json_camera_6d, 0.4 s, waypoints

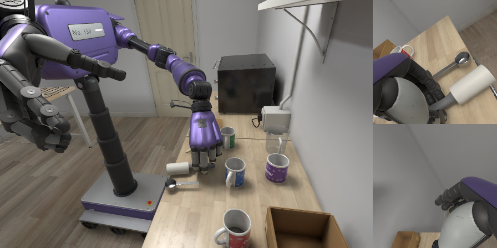R -194 -58 381, 89 44 11, -23 65 -73, 168, tips 26 -19 216, 37 182 218, 7 183 219, -22 184 213, -49 181 180. L 64 186 838, 10 87 49, 1 -49 87, 22, tips 27 -57 217, 42 -103 219, 11 -106 219, -17 -71 104, -37 -71 94. Camera 1482, -10 -87 -48
{"right": {"position": [-0.194, -0.058, 0.381], "rotation": [0.392, -0.621, -0.679, -0.230, 0.649, -0.725], "gripper": 0.168, "thumb": [0.026, -0.019, 0.216], "index": [0.037, 0.182, 0.218], "middle": [0.007, 0.183, 0.219], "ring": [-0.022, 0.184, 0.213], "little": [-0.049, 0.181, 0.180]}, "left": {"position": [0.064, 0.186, 0.838], "rotation": [-0.994, 0.089, 0.056, 0.005, -0.493, 0.870], "gripper": 0.022, "thumb": [0.027, -0.057, 0.217], "index": [0.042, -0.103, 0.219], "middle": [0.011, -0.106, 0.219], "ring": [-0.017, -0.071, 0.104], "little": [-0.037, -0.071, 0.094]}}

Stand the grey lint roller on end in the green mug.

{"right": {"position": [-0.194, -0.058, 0.381], "rotation": [0.383, -0.627, -0.679, -0.227, 0.648, -0.727], "gripper": 0.168, "thumb": [0.026, -0.018, 0.216], "index": [0.037, 0.182, 0.218], "middle": [0.007, 0.183, 0.219], "ring": [-0.022, 0.184, 0.213], "little": [-0.049, 0.181, 0.180]}, "left": {"position": [0.061, 0.167, 0.822], "rotation": [-0.966, 0.216, 0.142, 0.024, -0.473, 0.881], "gripper": 0.007, "thumb": [0.028, -0.079, 0.210], "index": [0.039, -0.092, 0.215], "middle": [0.010, -0.093, 0.213], "ring": [-0.017, -0.073, 0.098], "little": [-0.038, -0.073, 0.089]}}
